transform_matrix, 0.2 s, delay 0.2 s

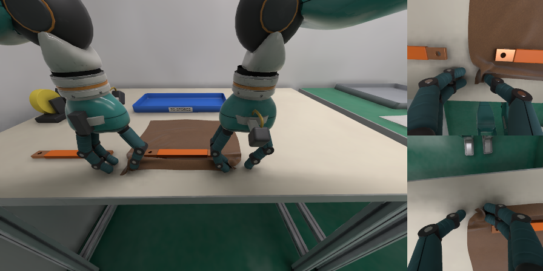R 400 -70 17, 1 1 -100, 3 100 1, 33, tips 0 -26 145, 12 24 146, -12 25 146. L 398 173 17, 1 1 -100, -1 -100 -1, 32, tips 0 25 145, 12 -25 146, -12 -23 146. Base. Head 0 34. Camera 195 0 226, 83 0 -56, 0 -100 0
right matrix: -1.000 0.025 0.008 0.400 0.025 1.000 0.009 -0.070 -0.008 0.009 -1.000 0.017; gripper: 0.033; thumb: 0.000 -0.026 0.145; index: 0.012 0.024 0.146; middle: -0.012 0.025 0.146
left matrix: 1.000 -0.013 0.011 0.398 -0.013 -1.000 0.011 0.173 0.011 -0.011 -1.000 0.017; gripper: 0.032; thumb: 0.000 0.025 0.145; index: 0.012 -0.025 0.146; middle: -0.012 -0.023 0.146
base: 0.000 0.000 0.000
head: 0.001 0.600

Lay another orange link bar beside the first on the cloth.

right matrix: -1.000 0.026 0.007 0.401 0.026 1.000 0.006 -0.065 -0.007 0.006 -1.000 0.015; gripper: 0.022; thumb: 0.000 -0.021 0.145; index: 0.012 0.018 0.146; middle: -0.012 0.019 0.146
left matrix: 1.000 -0.013 0.010 0.398 -0.013 -1.000 0.017 0.168 0.009 -0.017 -1.000 0.015; gripper: 0.021; thumb: 0.000 0.020 0.145; index: 0.012 -0.020 0.146; middle: -0.012 -0.017 0.146
